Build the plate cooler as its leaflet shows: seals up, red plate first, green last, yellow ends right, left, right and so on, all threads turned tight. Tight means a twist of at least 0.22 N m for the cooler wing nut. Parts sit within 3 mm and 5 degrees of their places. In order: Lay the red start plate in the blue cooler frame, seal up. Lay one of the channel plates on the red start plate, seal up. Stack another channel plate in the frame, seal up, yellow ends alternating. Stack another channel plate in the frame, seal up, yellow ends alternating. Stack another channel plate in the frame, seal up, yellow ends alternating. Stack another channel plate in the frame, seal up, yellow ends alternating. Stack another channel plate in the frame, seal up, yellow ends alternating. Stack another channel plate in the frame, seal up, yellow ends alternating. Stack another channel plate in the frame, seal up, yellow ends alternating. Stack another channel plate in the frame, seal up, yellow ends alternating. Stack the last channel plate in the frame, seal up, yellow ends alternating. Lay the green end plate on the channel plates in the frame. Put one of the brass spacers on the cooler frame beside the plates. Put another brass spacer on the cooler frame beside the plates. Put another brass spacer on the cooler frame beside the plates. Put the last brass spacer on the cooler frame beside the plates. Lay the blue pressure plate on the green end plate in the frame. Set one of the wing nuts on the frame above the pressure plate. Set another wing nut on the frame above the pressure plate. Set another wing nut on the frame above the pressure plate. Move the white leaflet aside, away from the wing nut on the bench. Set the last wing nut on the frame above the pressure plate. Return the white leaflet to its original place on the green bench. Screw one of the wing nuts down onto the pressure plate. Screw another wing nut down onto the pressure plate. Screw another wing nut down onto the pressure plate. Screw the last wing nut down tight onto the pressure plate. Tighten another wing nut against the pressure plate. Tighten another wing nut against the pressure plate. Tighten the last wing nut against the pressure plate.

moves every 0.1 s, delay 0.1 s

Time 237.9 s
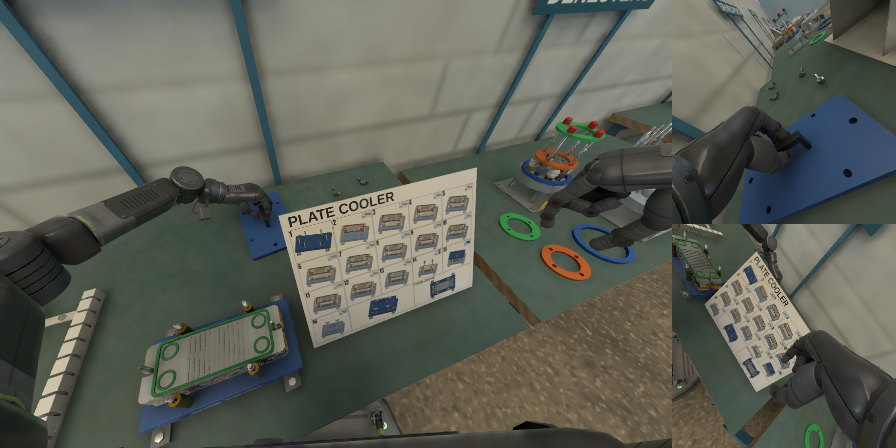C548 R577558297500600500426500567024t515519624i515574625m506543574r490540566l478539560e634549228 L443627372525596512414527457000t515461624i524445626m506447625r490460564l479461558e385569288 E497546

Lm499507496r500500497l500500498
Lr500500497l500500498
hold
L499495499r500499497l500499498
L499492499
L499487499
L499482499r500499498l500499498
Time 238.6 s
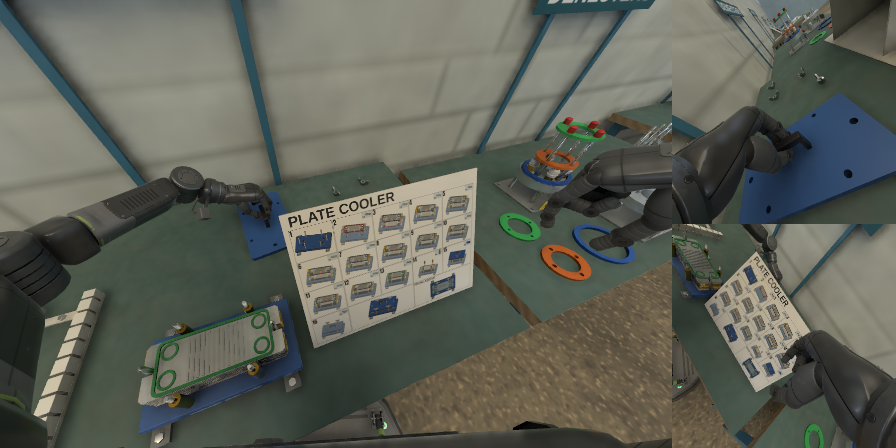C548 R577558297500600500426500567024t515519624i515574625m506543574r490540566l478539560e635549228 L443626372525596512414527457000t515462624i525446626m505448625r490459558l479459553e385569287 E497546

L499482499
L499482498
Lr499499499
L500491499
hold
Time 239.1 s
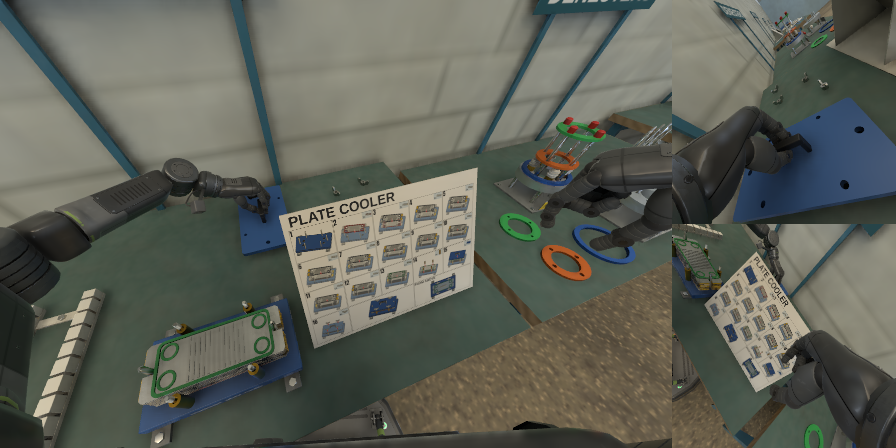C548 R577558297500600500426500567024t515519624i515574625m506543574r490540566l478539560e635549228 L443621372525596512414528458000t514462624i525447626m505447625r490458556l478458551e384567287 E497546

hold
hold
hold
L500494498
hold
